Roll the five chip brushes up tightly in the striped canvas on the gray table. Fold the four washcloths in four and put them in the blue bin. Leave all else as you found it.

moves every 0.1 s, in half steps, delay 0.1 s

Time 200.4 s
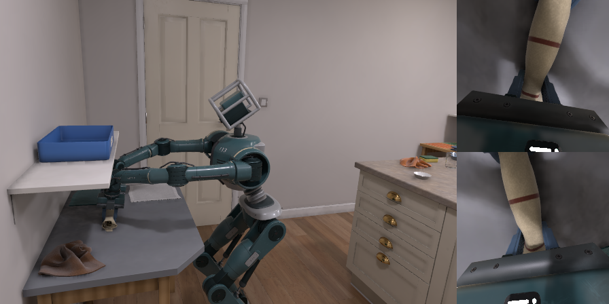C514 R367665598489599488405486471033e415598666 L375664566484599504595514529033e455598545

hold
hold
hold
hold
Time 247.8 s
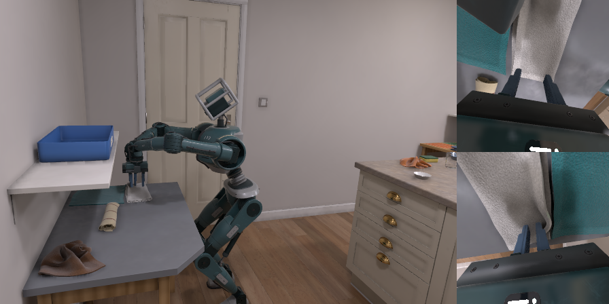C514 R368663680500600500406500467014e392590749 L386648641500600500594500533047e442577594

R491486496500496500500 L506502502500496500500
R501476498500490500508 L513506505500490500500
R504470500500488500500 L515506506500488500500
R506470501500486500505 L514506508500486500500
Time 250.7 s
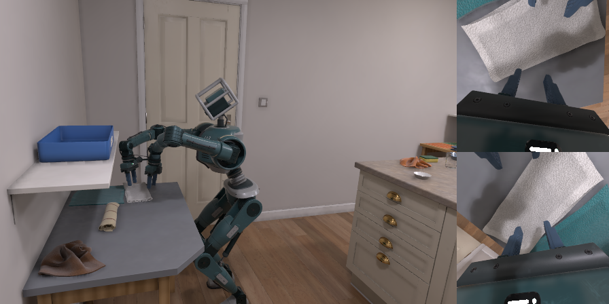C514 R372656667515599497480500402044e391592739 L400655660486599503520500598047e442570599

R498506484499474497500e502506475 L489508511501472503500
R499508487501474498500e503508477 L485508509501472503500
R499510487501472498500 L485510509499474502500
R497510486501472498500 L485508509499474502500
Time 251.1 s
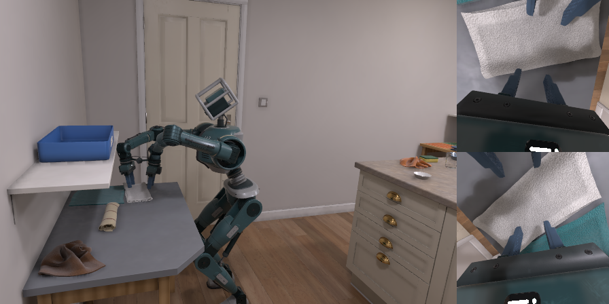C514 R372658664517599500500500400044e392593733 L397656662483599500499500600047e440570603

R497508486500474500500 L485508509501474503500
R497508486498474499500 L485508509501474503500
R497508486499474497500 L487508510499474502500
R497510488501478498500 L487508505499476502500e492498523
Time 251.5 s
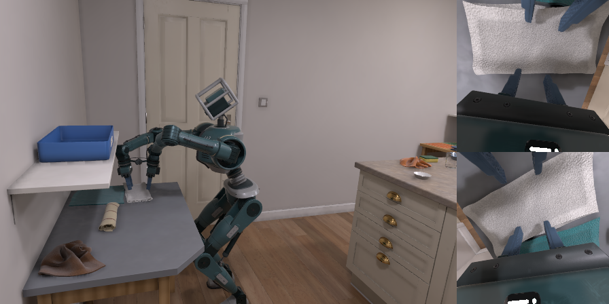C514 R371660661518598504520500402044e392595727 L394658664482598496480500598047e438571608

R496510490500482500500 L488510503500480500500
R495510491499482502500 L486508503500482500500
R495508491499484502500 L488508503500484500500
R498504495500490500500 L493506501
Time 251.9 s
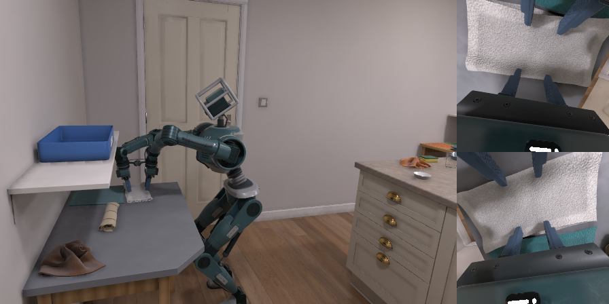C514 R370662659518598506534500406044e394597723 L391660665483598493465500594047e436571612

hold
R500500500
hold
R500502500 L500500500
R500508500 L499508497
R500516500 L498516495
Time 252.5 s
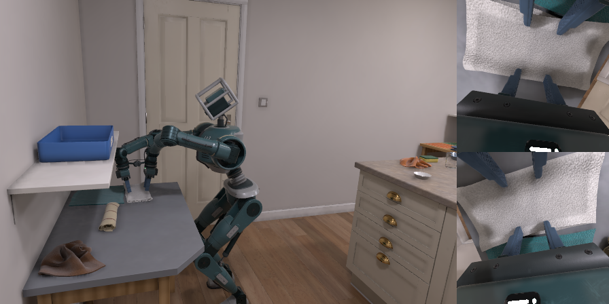C514 R370662658518598507537500407044e394597721 L391661665483598493463500593047e435572613

R500516500 L497516497
R500510500 L499510497500498500497
R500508500 L500508500
R500508500 L500508500500500500500
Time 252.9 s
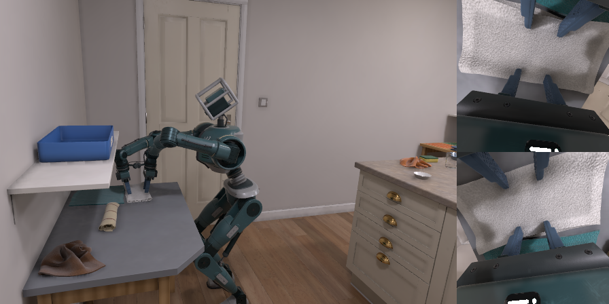C514 R370665658518598507537500407044e394599721 L390663664483598493463500593046e435574613

hold
R500506500
hold
L502504501500500500503
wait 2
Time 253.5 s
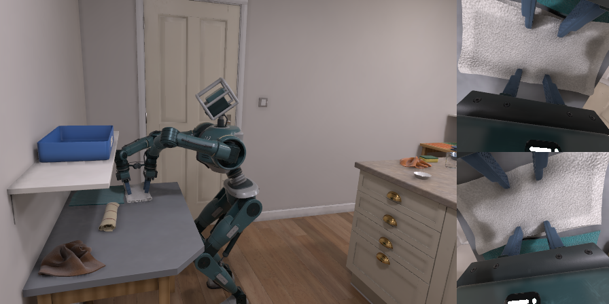C514 R370665658518598507537500407044e394599721 L390664664482598493463500593044e435574613

L500504500500500500497
hold
hold
hold
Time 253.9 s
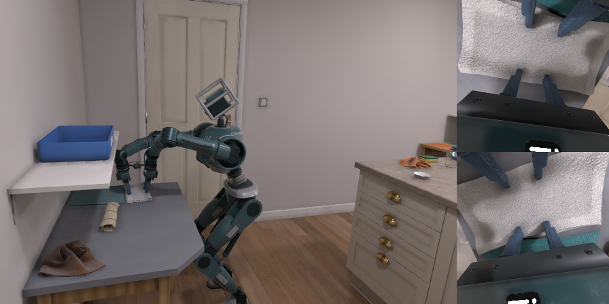C514 R370665658518598507537500407044e394599721 L390664664482598492463500593044e435574613

hold
R500506500500500500496 L500504500501500498496
hold
hold
hold
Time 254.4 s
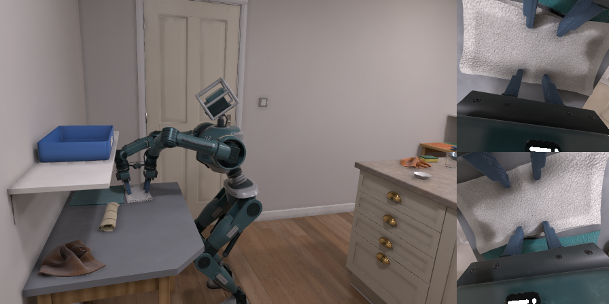C514 R370665658518598507537500407040e394599721 L390664664482598493462500593040e435574613

R500506500500500500494 L500504500500500500494
hold
hold
hold
R500506500500500500494 L500504500500502500495
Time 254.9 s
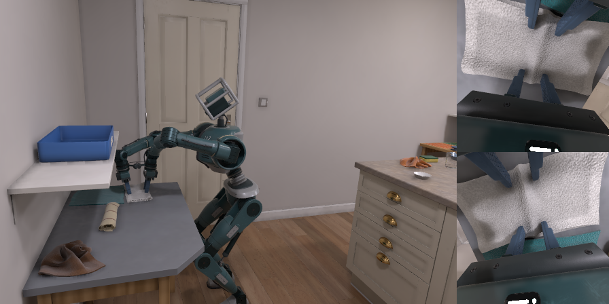C514 R370665658517598507537500407035e394599721 L390664664482598493462500593034e435574613

hold
hold
hold
R499506502501500498494 L501504498501500498494
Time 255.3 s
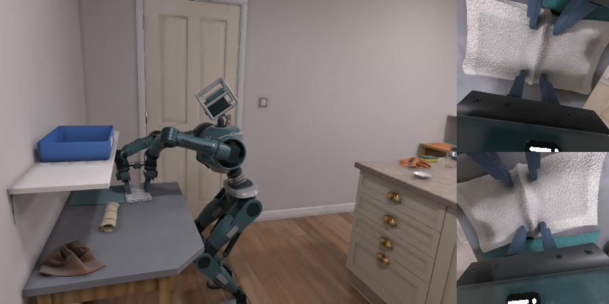C514 R370665658517598507537500407029e394599721 L390664664482598493463500593030e435574613

hold
R500506500
hold
R500506500500500500495 L500506500500500500494
hold
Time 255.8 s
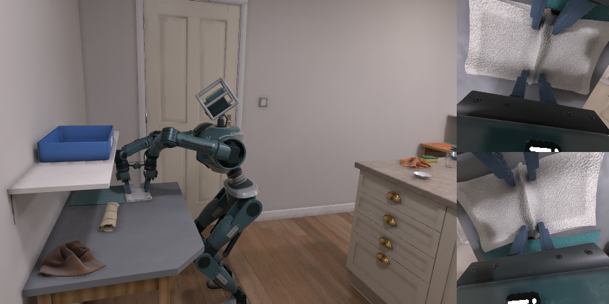C514 R370665658518598507537500407023e394599720 L390664664483598493463500593024e435574613

hold
R500506500500500500494 L500504500500500500494
hold
hold
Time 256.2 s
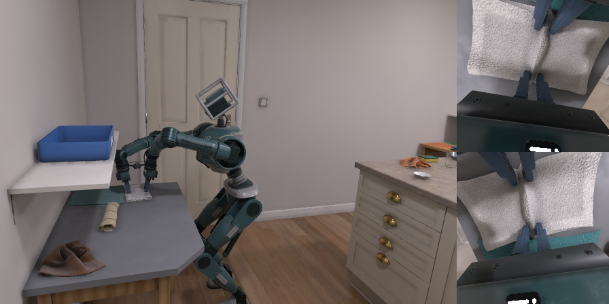C514 R370665658518598507537500407015e394599721 L390664664482598493463500593015e435574613

R500506500500500500495 L500506500500500500495
hold
R500504500500500500496 L500504500501500498496
hold
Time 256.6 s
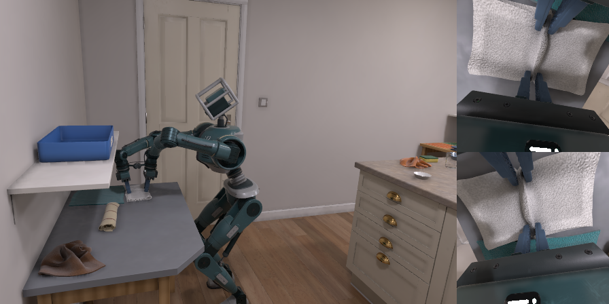C514 R370665658517598507537500407012e394599721 L390664664482598493463500593012e435574613

hold
hold
R499506502501500498497 L500506500500500500497
hold
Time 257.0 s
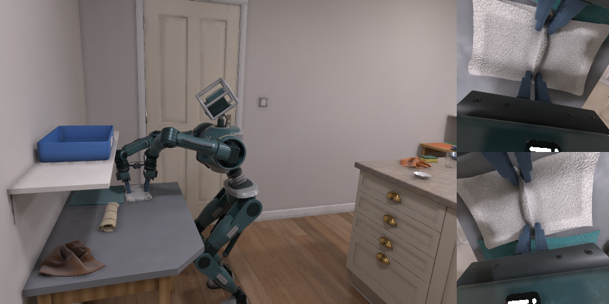C514 R370665658517598507537500407009e394599721 L390663664482598493463500593009e435574613

R500504500500500500497
L500504500
hold
hold
R503498503 L504500500
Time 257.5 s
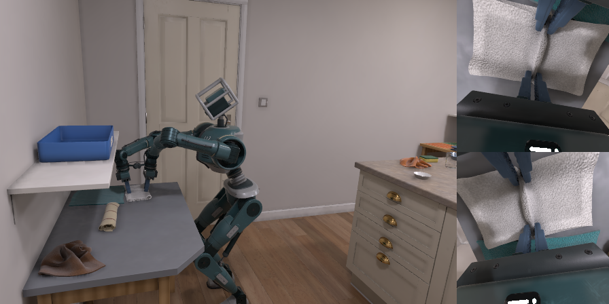C514 R370665658518598507537500407009e394599721 L390663664482598493463500593009e435574613

R507492503 L508492501
R511484505e498484510 L512484503e503492499
R513480505e497480512 L513480505e506480501
R511480505 L511480505
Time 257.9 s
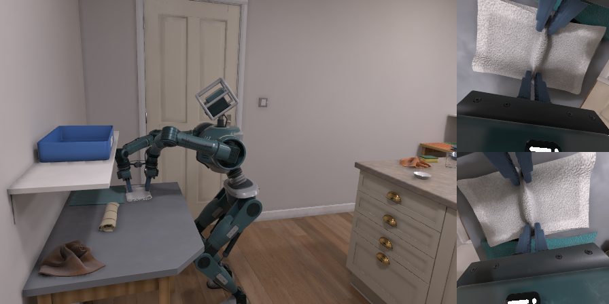C514 R372663659518598507537500407009e394598722 L392661665482598493463500593009e435573612

R511480505 L511480505
R509484504 L510484502
hold
hold
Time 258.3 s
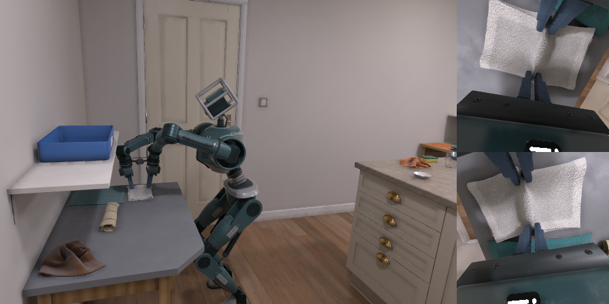C514 R374659660518598507537500407009e393595725 L394657666482598493463500593009e437569612

hold
hold
R519486506500502500500 L517486505500502500500
R536472513500504500500 L535472510500506500500
R543462516500506500500 L543462512500506500500
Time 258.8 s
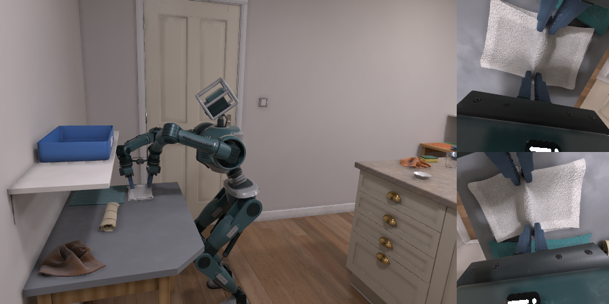C514 R375658660518598507537500407009e393594726 L395657666482598493463500593009e437568612

R541464515501506498500 L542464509500506500500
R531464513501510498500 L535466504500508500500
R526464511500512500500 L527464503500510500500e519470491
R522464509500512500500e500474515 L523462501500512500500
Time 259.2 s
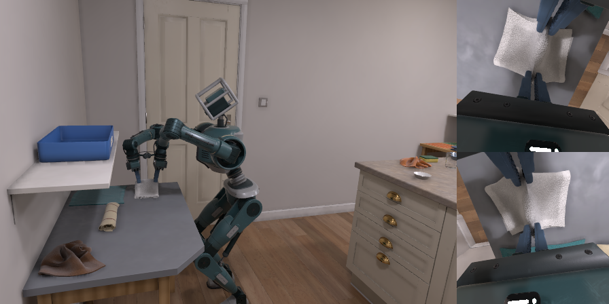C514 R383650663518598506532500405009e392590733 L404649668482598494468500595009e440562610

R520464509501512498500 L524462499500514500497
R521462507501512498500 L523464497501514498500
R521462507500514500500 L521464496499514497500
R516460509500520500500 L517460492498520499500
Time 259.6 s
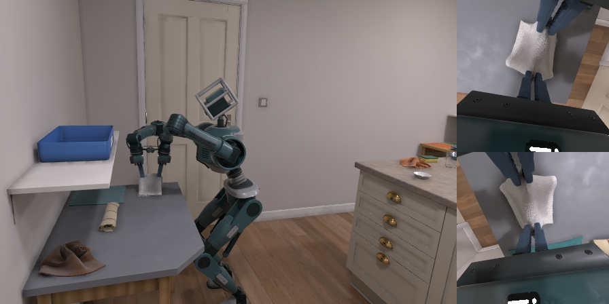C514 R388642665519598504523500403009e392585737 L409641668481598496477499597008e445557607

R511460509501528498500 L512458488500528500500
R510458507501532498500 L509458484500530500500
R510458507500532500500e506472518 L509458484500532500500
R510458507500530500500e506470516 L512458483500532500500
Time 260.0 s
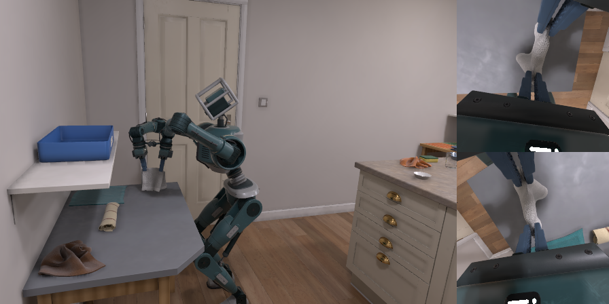C514 R391634667519598501504500400009e393581741 L412632665481598499495500600008e449555600

R508458508500530500500 L510458482500532500500
R508460506496532500500 L503460484496532500500
R508462506493532501500 L498462484490532502500
R506462507490532502500 L494464484490532504500
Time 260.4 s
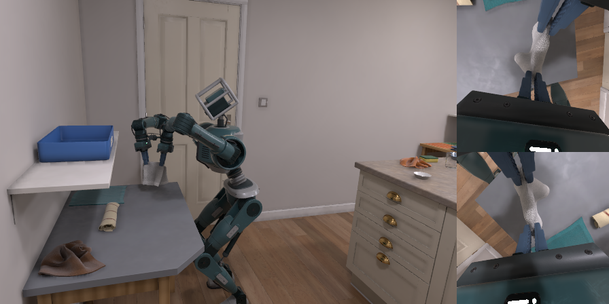C514 R392625668518598495481498402009e394576745 L414623662481598503519501598008e454554594

R507464505490532504500 L494464484490532504500e517488492
R505464504490532504500 L494464484490532504500
R505462504490530504500 L495462485489532506500
R504462506490530504500e513474530 L494462482489532506500
